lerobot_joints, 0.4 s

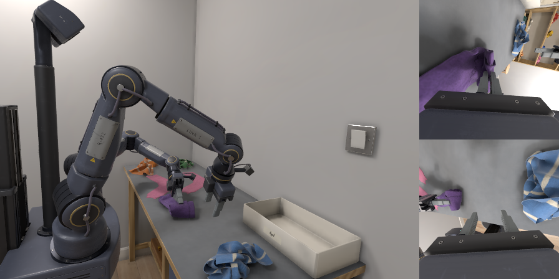R joints -14 20 -34 97 16 68 -25, 437 -256 911, 0 42 -91, 0 -91 -42, 53. L joints 44 65 61 106 -23 41 12, 427 14 814, -11 -84 -53, -7 -52 85, 5. Torso joints 409. Base. Camera 94 -906 1231, 44 89 -14, 90 -44 4
{"right_j1.pos": -13.6, "right_j2.pos": 19.7, "right_j3.pos": -33.7, "right_j4.pos": 97.0, "right_j5.pos": 16.3, "right_j6.pos": 68.5, "right_j7.pos": -25.0, "right_grip.pos": 48, "left_j1.pos": 43.6, "left_j2.pos": 64.8, "left_j3.pos": 60.9, "left_j4.pos": 106.3, "left_j5.pos": -23.3, "left_j6.pos": 40.5, "left_j7.pos": 11.7, "left_grip.pos": 4, "t1.pos": 409.3, "forward.pos": 0.0, "left.pos": 0.0, "turn_left.pos": 0.0}

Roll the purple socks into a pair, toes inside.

{"right_j1.pos": -13.6, "right_j2.pos": 19.8, "right_j3.pos": -33.6, "right_j4.pos": 97.1, "right_j5.pos": 16.4, "right_j6.pos": 68.3, "right_j7.pos": -25.1, "right_grip.pos": 48, "left_j1.pos": 48.6, "left_j2.pos": 64.2, "left_j3.pos": 61.2, "left_j4.pos": 106.5, "left_j5.pos": -24.9, "left_j6.pos": 42.4, "left_j7.pos": 10.6, "left_grip.pos": 0, "t1.pos": 410.4, "forward.pos": 0.0, "left.pos": 0.0, "turn_left.pos": 0.0}
